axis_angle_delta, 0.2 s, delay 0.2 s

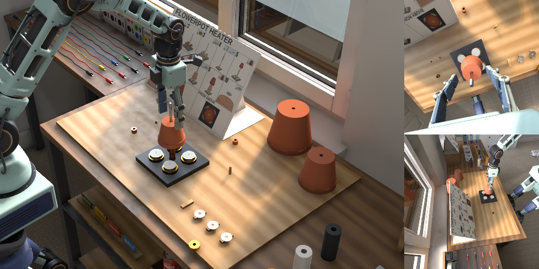R 527 -37 193, 1 0 -100, -21 -98 0, 81. Base. Camera -378 -1082 1217, 55 56 -62, 71 -70 0

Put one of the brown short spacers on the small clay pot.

position: -3.1 2.9 2.1; rotation: -0.61 0.41 0.68 0.5; gripper: 6.7
